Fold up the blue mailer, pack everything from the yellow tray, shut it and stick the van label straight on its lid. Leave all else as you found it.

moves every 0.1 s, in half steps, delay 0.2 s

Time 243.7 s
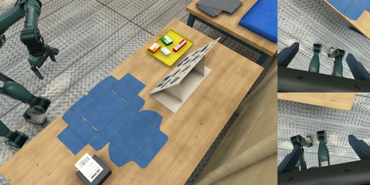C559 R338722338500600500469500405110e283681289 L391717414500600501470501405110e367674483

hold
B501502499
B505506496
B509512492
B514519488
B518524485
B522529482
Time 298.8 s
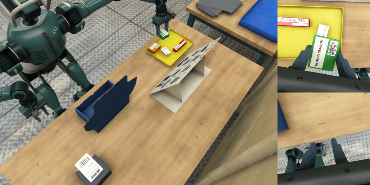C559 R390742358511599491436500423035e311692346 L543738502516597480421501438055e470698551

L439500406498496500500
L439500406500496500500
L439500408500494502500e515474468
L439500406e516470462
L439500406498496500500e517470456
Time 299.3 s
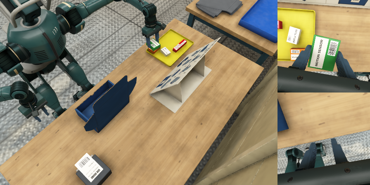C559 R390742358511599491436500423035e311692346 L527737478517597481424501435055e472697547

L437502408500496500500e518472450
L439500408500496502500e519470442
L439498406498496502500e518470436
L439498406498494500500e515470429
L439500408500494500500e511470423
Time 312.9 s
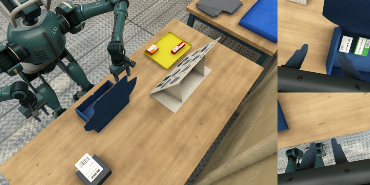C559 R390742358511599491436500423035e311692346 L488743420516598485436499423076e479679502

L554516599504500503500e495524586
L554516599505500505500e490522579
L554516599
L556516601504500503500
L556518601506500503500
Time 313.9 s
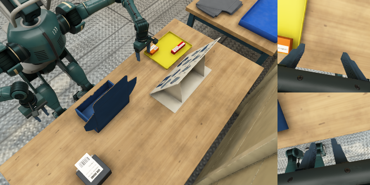C559 R390742358511599491436500423035e311692346 L516752472510599491436500424085e475695543

L554516599504500503500
L551514593504500503500
L532510559
L513502522
L502500502
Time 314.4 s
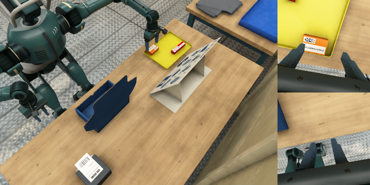C559 R390742358511599491436500423035e311692346 L529756498506600493435499424085e470701551

hold
L500508500
L500542502500502500500
L499576504500504500500
L499578506
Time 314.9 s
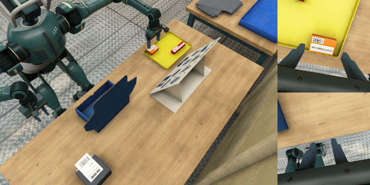C559 R390742358511599491436500423035e311692346 L531757501506600494435499424085e470702552

L500552502
L500524500
hold
hold
L500498500500500500494
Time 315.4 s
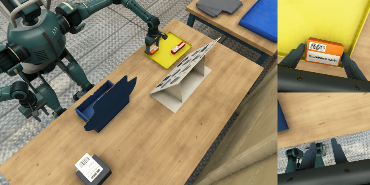C559 R390742358511599491436500423035e311692346 L531771501506600494434499425085e470705552

hold
L500500500500500500494
hold
L500500500500500500494
hold
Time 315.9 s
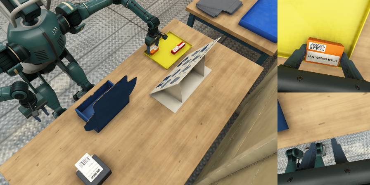C559 R390742358511599491436500423035e311692346 L531771501506600494434499425075e470705552

L500500500500500500494
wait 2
L498456498
L497412493
L485394478
L470408459
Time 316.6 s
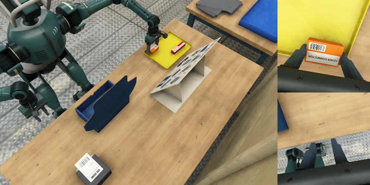C559 R390742358511599491436500423035e311692346 L531765501506600494434499425074e470705552

L453434436e506474487
L441458420
L434478413
L432492411500498502500
L433498409
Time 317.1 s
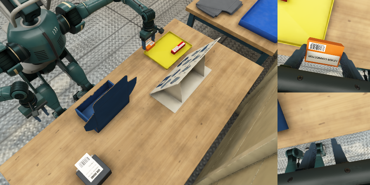C559 R390742358511599491436500423035e311692346 L520747487507600494434500425074e471699550

L431500409e521472453
L431498409e520468448
L433498409e521470438
L433500409e520472434
L433498409500498500500e519472426
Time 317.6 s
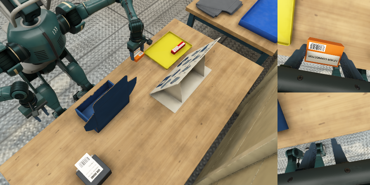C559 R390742358511599491436500423035e311692346 L503747463507600494435500424074e476693539

L432498411e515472423
L430498411e510470417
L432500411498500502500e507476414
L433498409e501478409
L432498411e496480406
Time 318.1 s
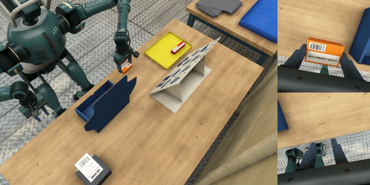C559 R390742358511599491436500423035e311692346 L485746440507600495436501424074e480685520

L433498409e490482403
L432498411500498500500e486486403
L432498411e480490402
L432500411e472492403
L436500416e469496410
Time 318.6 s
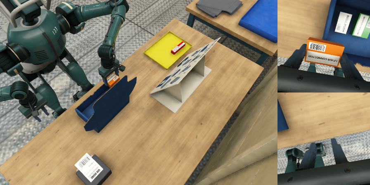C559 R390742358511599491436500423035e311692346 L468746417507600495436500423074e479680495

L460500445
L485498480
hold
hold
hold
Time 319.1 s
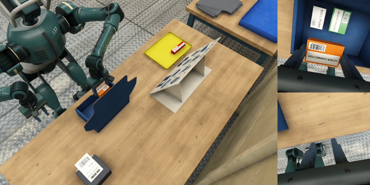C559 R390742358511599491436500423035e311692346 L457746403507600495436500423074e473680476

hold
hold
L502498500
hold
L502500500
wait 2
L506538501
L510578499
L508602501e512546488
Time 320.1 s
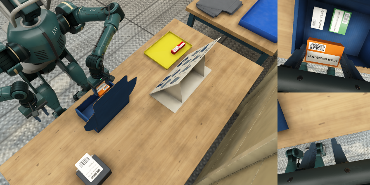C559 R390742358511599491436500423035e311692346 L458746403507600495436500423074e474680477

L502598500e507542483
L498578500e504532486
L498552500498500500510
L500524500
hold
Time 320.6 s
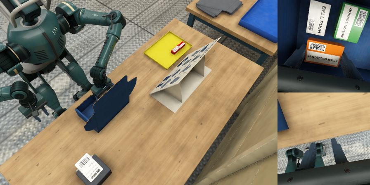C559 R390742358511599491436500423035e311692346 L459768403507600495436500423074e476690474

hold
hold
hold
L500452500
L502406500
L504382503500496500500e491444523
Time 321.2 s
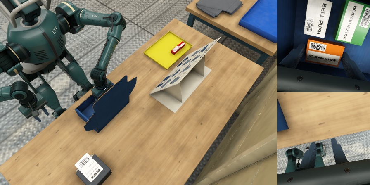C559 R390742358511599491436500423035e311692346 L459770403507600494436500423084e476691473

L511390508500490498500e490446527
L534412529499482496500e499454546
L561438554497474495494e510468568
L580470571495470493500
L586492573495468493494
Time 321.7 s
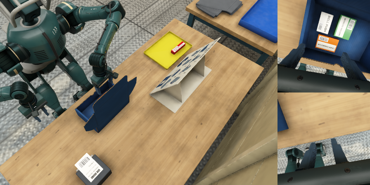C559 R390742358511599491436500423035e311692346 L464744407509599494444500417083e475679481

L588506576495468493500
L588510578495468493494e512510581
L588512578495468491500e506510580
L588510578497470491494e503512573
L589512578497470493500e502516571
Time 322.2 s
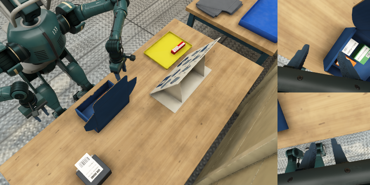C559 R390742358511599491436500423035e311692346 L486743426517598492469498405067e479679503

L589510578495468493494
L588512578495468493500
L588510578495468491494
L587512580497468491500
L585510579497470493500
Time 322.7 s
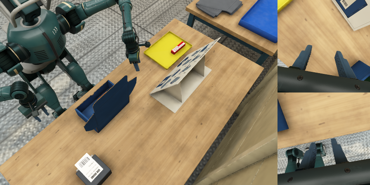C559 R390742358511599491436500423035e311692346 L509746447525597494497494400050e479684521

L585512579495470493500
L588512578495468491500
L588510578495468491500
L588510578495468491497
L587510580495470493500
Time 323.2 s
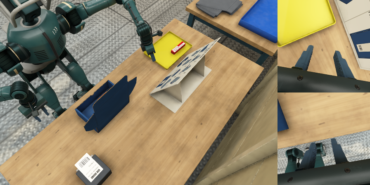C559 R390742358511599491436500423035e311692346 L531749467533594498524490404049e478691533

L587510580495470493500
L585510579495468491500e499508504
L586510577495468491500e505508493
L586508577495470491500e508508485
L586510577495470491500e511512477
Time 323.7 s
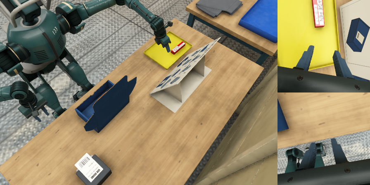C559 R390742358511599491436500423035e311692346 L553752488538592504549483415046e478696537

L586510577495472491500e515510466
L580510571497476493500
L552506544499484496500
L520502515
hold
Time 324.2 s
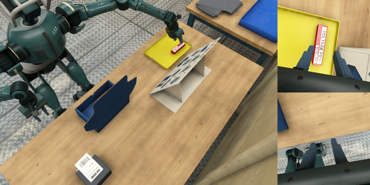C559 R390742358511599491436500423035e311692346 L574755508541590510568477430046e481699530

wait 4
L500500498
hold
hold
hold
L501544496500498500500
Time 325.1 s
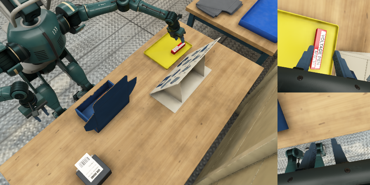C559 R390742358511599491436500423035e311692346 L575754508542590510568476431046e482699527

L501582492500494500500
L501584494
L500550498
L500522500
hold
